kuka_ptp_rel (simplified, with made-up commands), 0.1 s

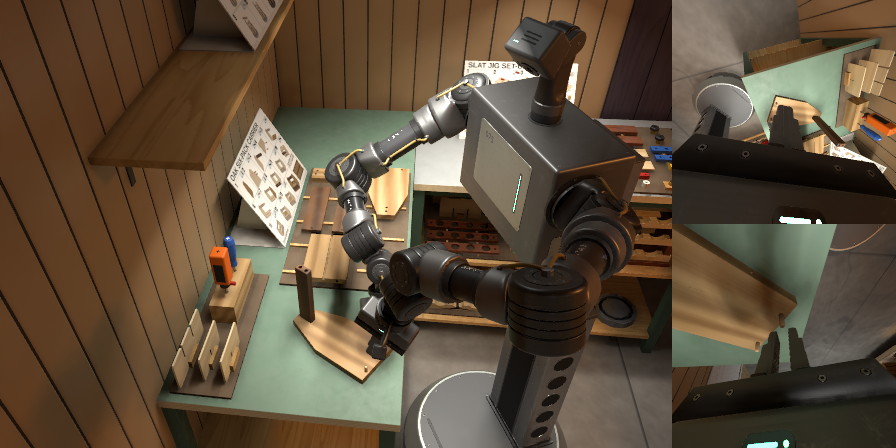R joints 58 13 -92 99 -61 -31 -100, 400 32 63, 6 37 -93, -99 13 -1, 14. L joints 116 41 -122 122 -52 1 30, 500 223 310, 20 -23 -95, 63 -72 31, 0. Torso joints 909. Base. Camera 745 919 1264, -19 -74 -65, -96 27 -3

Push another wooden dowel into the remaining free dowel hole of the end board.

R: PTP_REL {A1 -0.03, A2 0.03, A3 -0.02, A4 0.03, A5 -0.01, A6 -0.05, A7 0.05}
R: GRIP(0.1)
L: PTP_REL {A1 -0.02, A2 0.02, A3 -0.01, A4 -0.05, A5 0.02, A6 0.02, A7 -0.07}
